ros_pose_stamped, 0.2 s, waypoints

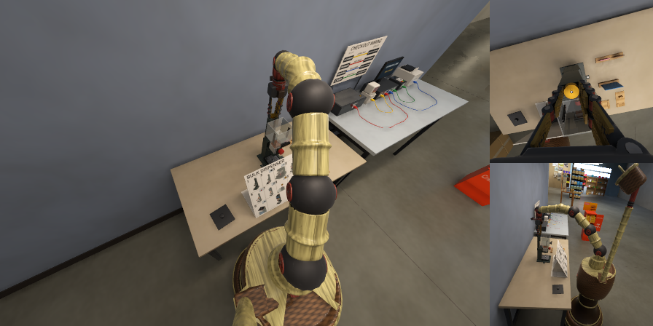R 744 -212 1115, 0 1 -100, 1 -100 -1, 32. Base. Camera 50 168 1718, 55 -17 -82, -29 -96 0
pose: {position: {x: 0.7439, y: -0.2122, z: 1.1153}, orientation: {x: -1.000, y: -0.007, z: -0.001, w: 0.003}}
gripper: {position: 0.0317}
base: {forward: 0.0000, left: 0.0000, turn_left: 0.000}

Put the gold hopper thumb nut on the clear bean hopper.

pose: {position: {x: 0.7444, y: -0.2129, z: 1.1162}, orientation: {x: -1.000, y: -0.013, z: -0.004, w: 0.002}}
gripper: {position: 0.0402}
base: {forward: -0.0001, left: 0.0002, turn_left: 0.000}
